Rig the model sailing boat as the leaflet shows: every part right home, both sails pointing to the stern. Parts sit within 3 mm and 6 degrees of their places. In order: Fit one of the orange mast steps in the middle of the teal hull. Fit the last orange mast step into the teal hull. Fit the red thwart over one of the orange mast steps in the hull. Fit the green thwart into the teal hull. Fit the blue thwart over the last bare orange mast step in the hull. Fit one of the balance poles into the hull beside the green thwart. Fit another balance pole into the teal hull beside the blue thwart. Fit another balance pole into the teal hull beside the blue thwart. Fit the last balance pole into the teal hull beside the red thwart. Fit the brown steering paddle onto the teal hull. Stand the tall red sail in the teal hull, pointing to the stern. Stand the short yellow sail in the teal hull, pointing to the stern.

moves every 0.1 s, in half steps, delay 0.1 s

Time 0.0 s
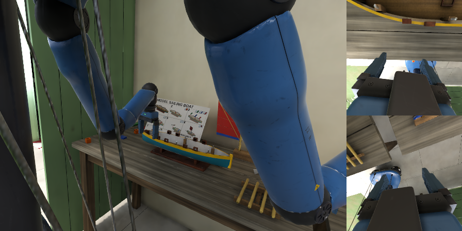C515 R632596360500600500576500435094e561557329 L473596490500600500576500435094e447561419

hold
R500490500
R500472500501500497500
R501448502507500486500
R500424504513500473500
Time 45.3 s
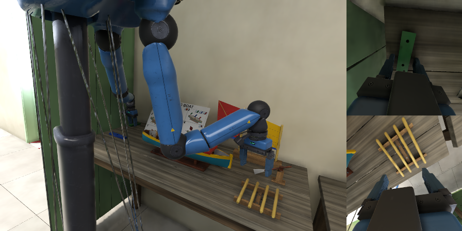C515 R586595420514599502559493419094e505570408 L427632636511598513578499438052e422550552

L500500500501498502460
L500500500501498502460
L500498500500500500460
hold
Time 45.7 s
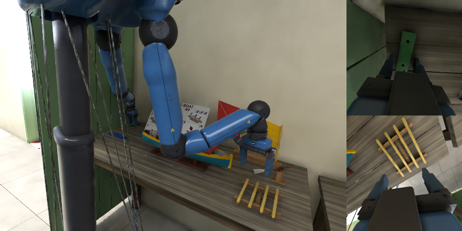C515 R586595420514599502559493419094e505570408 L428632636510599514579500439052e422550552

L499500498500500500460
L499500498500500500465
hold
hold
hold
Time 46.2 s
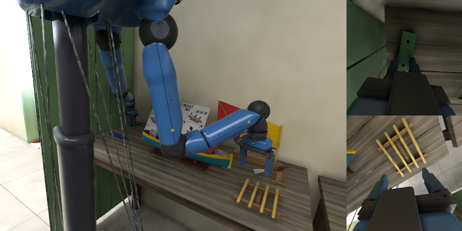C515 R586595420514599502559493419094e505570408 L427632636511599514579500438031e422550551

hold
L500484500
L500464500
L503444492
L506432478500498500500
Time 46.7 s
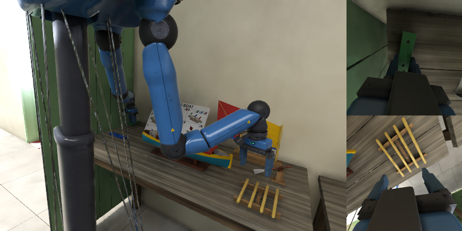C515 R586595420514599502559493419094e505570408 L427626636510599514579500438031e422552550

L514434451500496500500
L521442426
L527458409499498498500
L529472399
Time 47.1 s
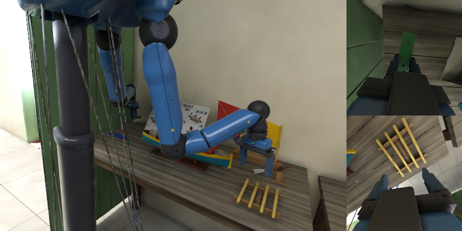C515 R586595420514599502559493419094e505570408 L431613624510598515580501440031e424560537

L532480394497498499500
L531482392498496501500
L531482392
L531482392499498498500
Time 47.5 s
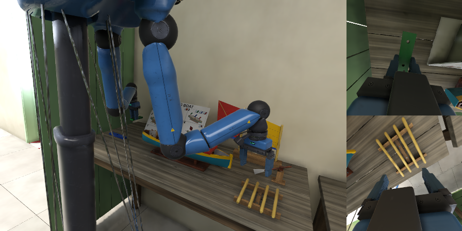C515 R586595420514599502559493419094e505570408 L437608600510598515582501442031e425569517

L534484395497498499500
L537484396497498499500
L541482396500496500500
L546482398
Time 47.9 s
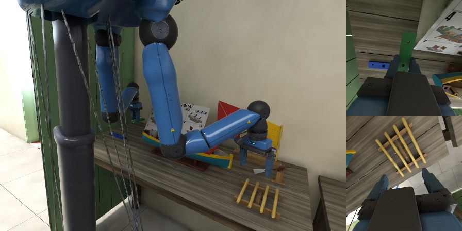C515 R586595420514599502559493419094e505570408 L444604577510598515583500444031e424572497

L554480402497498499500
L558480404497498499500
L561482407499498498500
L564482410499498498500
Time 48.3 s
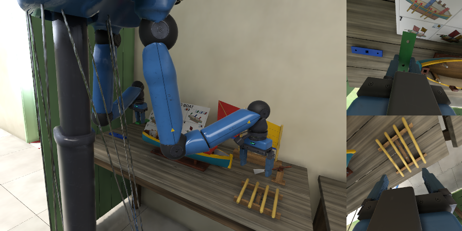C515 R586595420514599502559493419094e505570408 L456599555509598515584501445031e418571481

L567482411497498499500
L567484411497498499500
L562496416
L555508425497498499500
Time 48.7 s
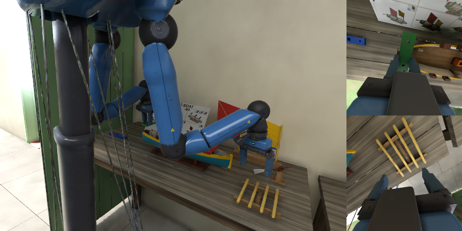C515 R586595420514599502559493419094e505570408 L470595536508598516585501447031e409570479

L538522450
L520528474
L507520491
L502508499499500498500
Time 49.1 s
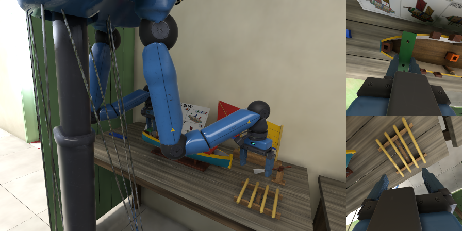C515 R586595420514599502559493419094e505570408 L476600526508599515585501448031e405570483

hold
hold
L502504499
L503510501502498499500
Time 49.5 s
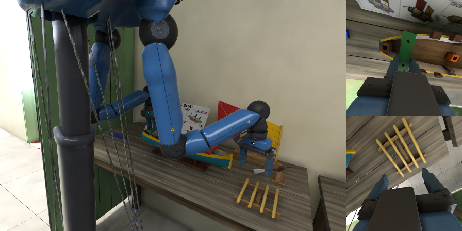C515 R586595420514599502559493419094e505570408 L476601527509599515585500448031e405570482

L501512502
L498512501
L500514500
L500514500
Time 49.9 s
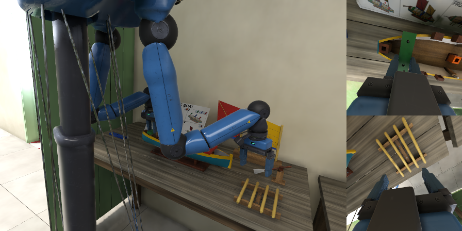C515 R586595420514599502559493419094e505570408 L476603527509598515586500448031e404569482

L500512500
L500510500
L500506500
hold
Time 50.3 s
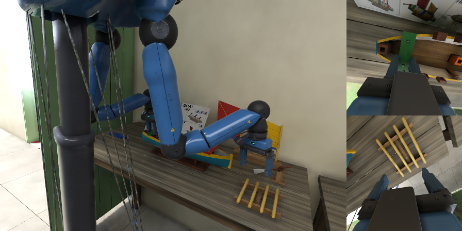C515 R586595420514599502559493419094e505570408 L476606527509598515586500448031e403569481

hold
L500500500
hold
hold
hold
L500500500500500500515
L500500500500500500512
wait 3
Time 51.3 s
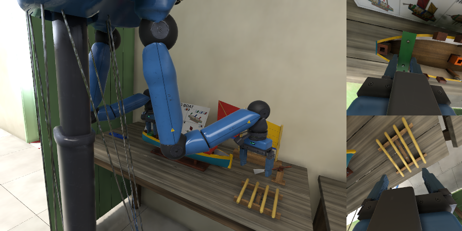C515 R586595420514599502559493419094e505570408 L477606527509598515586500448043e403569481

hold
L500496500
L500486500
L500470500
L500452500
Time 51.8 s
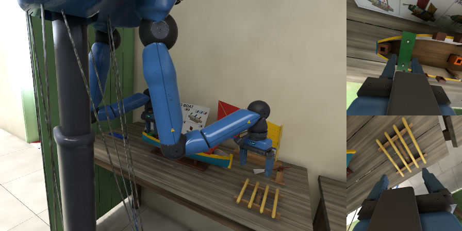C515 R586595420514599502559493419094e505570408 L476604527509598515586500448043e403569482

L500446500
L501454502501500497500
L501470502503500497500
hold
